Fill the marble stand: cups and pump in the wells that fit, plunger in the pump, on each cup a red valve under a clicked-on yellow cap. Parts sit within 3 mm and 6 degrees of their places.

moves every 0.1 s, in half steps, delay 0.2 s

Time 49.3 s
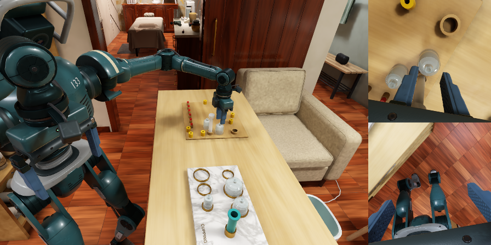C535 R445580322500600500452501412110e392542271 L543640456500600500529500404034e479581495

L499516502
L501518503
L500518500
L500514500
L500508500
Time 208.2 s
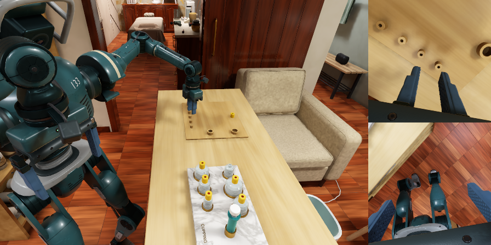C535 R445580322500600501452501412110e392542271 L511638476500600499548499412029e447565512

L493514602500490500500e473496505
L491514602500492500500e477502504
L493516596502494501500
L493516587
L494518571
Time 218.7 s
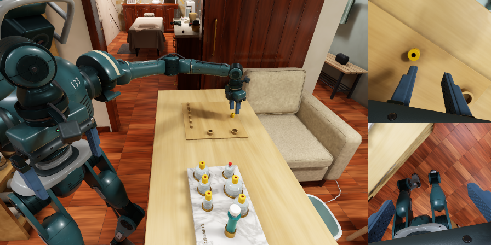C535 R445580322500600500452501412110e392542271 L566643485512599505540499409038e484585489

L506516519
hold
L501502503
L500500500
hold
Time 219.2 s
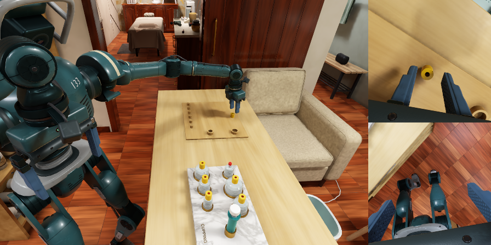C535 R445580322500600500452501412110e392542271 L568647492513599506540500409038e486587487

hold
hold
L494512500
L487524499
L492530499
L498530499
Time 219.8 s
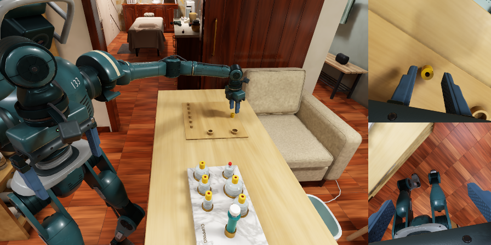C535 R445580322500600500452501412110e392542271 L567648492513599506541500409038e486587487

L501526498
L500518500
L500510500
L500504500
hold
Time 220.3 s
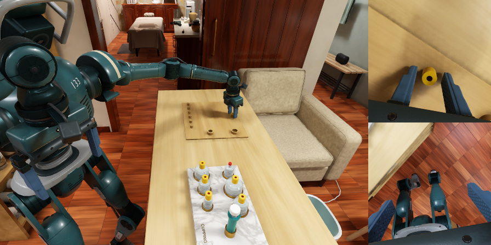C535 R445580322500600500452501412110e392542271 L566655492513599506541500409038e485589487

L500500500500500500472
hold
hold
hold
hold
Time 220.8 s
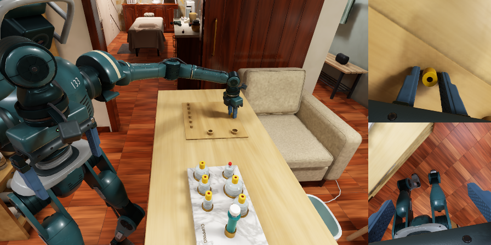C535 R445580322500600500452501412110e392542271 L566656492513599506541500409025e485590487

hold
L500498500
L500490500
L499480497
L494464481
L489450462501500498500
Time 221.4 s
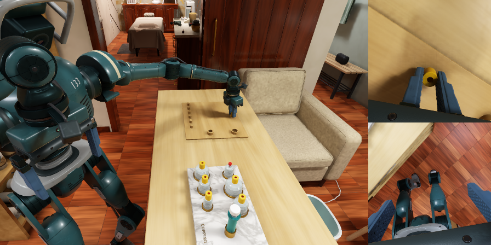C535 R445580322500600500452501412110e392542271 L566654491513599506540500409020e485589488

L484450436502502494500
L480456417501504492500
L477466408501504492500
L478472406502504490500
L479478404504504491500
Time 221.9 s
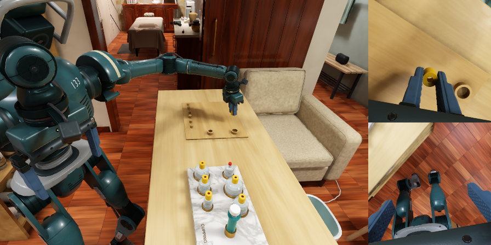C535 R445580322500600500452501412110e392542271 L562641473518598507539500408020e481585493

L477482403504504491500e510496491
L478482402502504490500
L478482402502504490500
L478484402504504491500
L477482403504504491500
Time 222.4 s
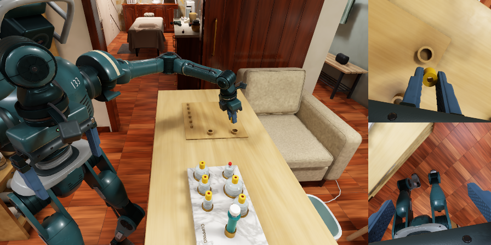C535 R445580322500600500452501412110e392542271 L556636450527596510536499407020e482584492

L477482403504504491500
L478482402504504491500
L478484402502504490500
L478486402502504490500e532510444
L477490403504504489500e534506434
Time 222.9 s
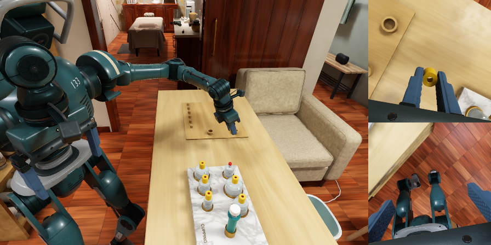C535 R445580322500600500452501412110e392542271 L550632423536592512532500405020e490588481

L477494403504504489500
L479502409503504493500
L482506418501502496500
L484512434499502497500
L485516449
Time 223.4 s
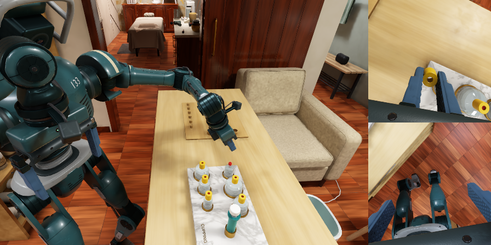C535 R445580322500600500452501412110e392542271 L544630397544589514529500404020e499591462

L491516469
L496514483500500500500
L500510494
hold
hold
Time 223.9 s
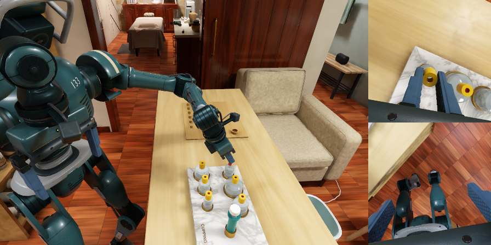C535 R445580322500600500452501412110e392542271 L541634387545588513529500404020e501594452

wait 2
L499506502
L499514502
L500516500
L502514501
L502510501
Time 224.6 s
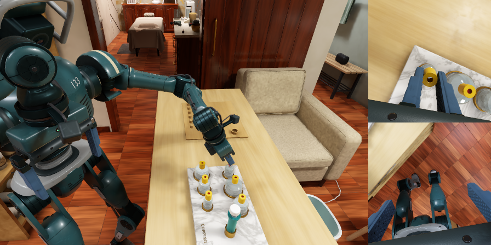C535 R445580322500600500452501412110e392542271 L541636387545588513529500404020e501595452

L500506500
L496502499e503494499
L494502498
L496504499
L499508502
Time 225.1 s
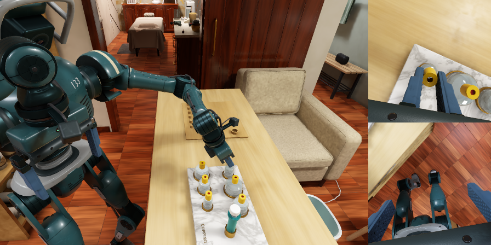C535 R445580322500600500452501412110e392542271 L541638387545588513529500404020e500596452

L504508501
L507504503
L504504501498500512500
L504506501494500521500
L504506501492500527500
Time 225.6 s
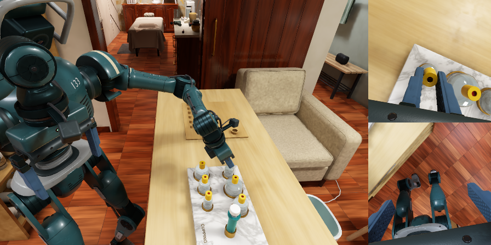C535 R445580322500600500452501412110e392542271 L542639387542590512529500404020e500596452

L502506501492500531500
L502504501492500531500
L500502500492500527500
L500500500494500517500
hold
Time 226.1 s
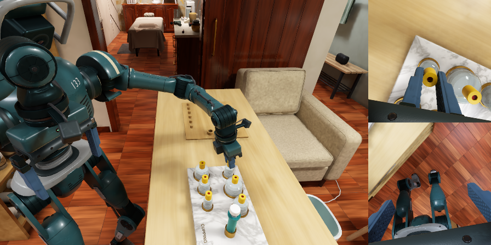C535 R445580322500600500452501412110e392542271 L542641387516599505528500404020e501596451

hold
hold
L498504499
L498510499
L501514498
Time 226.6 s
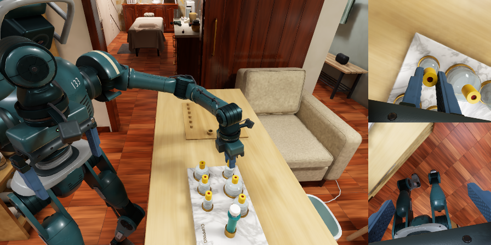C535 R445580322500600500452501412110e392542271 L542641387514599503528499404020e501596451

L500518500502500501500
L502526501
L502534501
L502534501
hold
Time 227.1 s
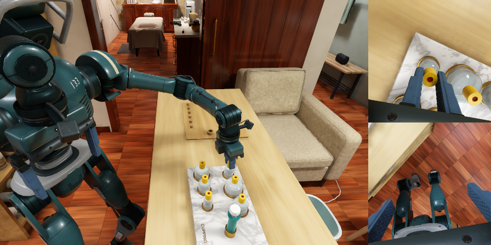C535 R445580322501600500452501412110e392542271 L542642387514599504529499404020e501596451

hold
L500524500
L500512500
L498502499
L498494499
L498492499
